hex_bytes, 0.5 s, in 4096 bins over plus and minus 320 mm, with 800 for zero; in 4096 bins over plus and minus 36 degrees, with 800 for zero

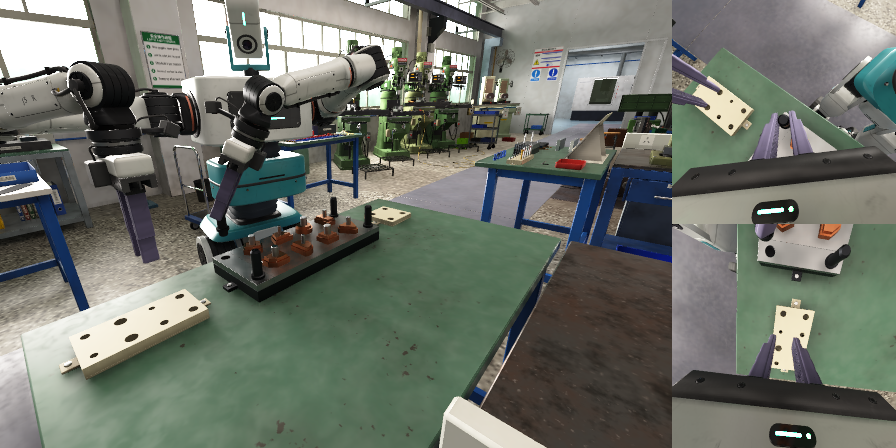R -331 231 485, 0 100 0, 73 0 -68, 30. L -257 214 642, -47 88 0, -2 -1 100, 19. Base. Camera 1184, -1 36 93, 100 2 0

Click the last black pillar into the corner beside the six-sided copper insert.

800800800800800800C4679E7F88E38147F17F1FFF800800800
